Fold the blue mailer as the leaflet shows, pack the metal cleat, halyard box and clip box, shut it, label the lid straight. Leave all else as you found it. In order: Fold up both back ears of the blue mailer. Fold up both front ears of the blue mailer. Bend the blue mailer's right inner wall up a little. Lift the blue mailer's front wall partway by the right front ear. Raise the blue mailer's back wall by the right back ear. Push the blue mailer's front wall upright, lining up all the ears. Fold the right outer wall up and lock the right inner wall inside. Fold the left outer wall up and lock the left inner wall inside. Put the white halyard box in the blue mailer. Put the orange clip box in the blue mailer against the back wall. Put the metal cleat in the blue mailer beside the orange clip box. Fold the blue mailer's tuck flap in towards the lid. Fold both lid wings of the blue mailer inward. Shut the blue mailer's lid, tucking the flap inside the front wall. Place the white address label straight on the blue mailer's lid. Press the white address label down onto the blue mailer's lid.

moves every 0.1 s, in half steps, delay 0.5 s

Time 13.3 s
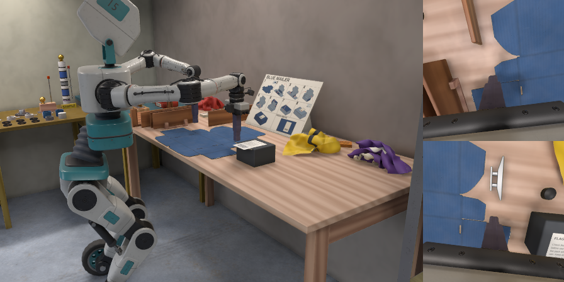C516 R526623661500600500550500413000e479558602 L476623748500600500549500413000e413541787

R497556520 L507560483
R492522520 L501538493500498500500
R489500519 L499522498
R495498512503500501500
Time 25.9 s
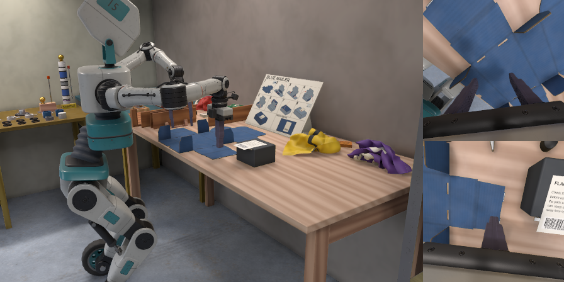C516 R509624637499600501552501414000e468556573 L464618702510595472599493513088e416531780

R490510516 L502530495
R493504513 Le508506489
R494500514
R492492515
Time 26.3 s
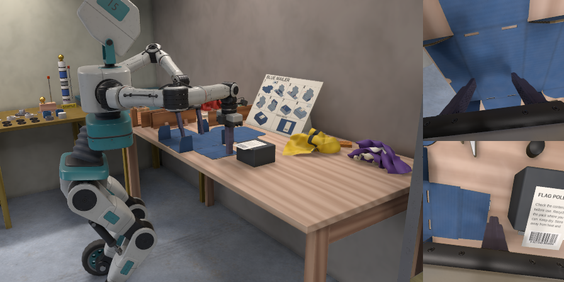C516 R517630633500600500552500414000e469559575 L476628692518593468586501551090e425534770

R492480515
R488466520
R485456528
R479452538 L499530498
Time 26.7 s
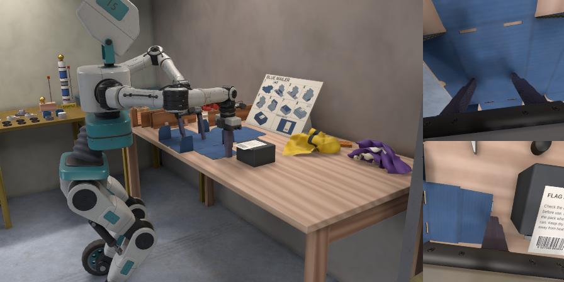C516 R516633634501600499551499414000e470560576 L478631690520592467586500552090e427536768

R474456547
R469468554
R466478553
R465484529
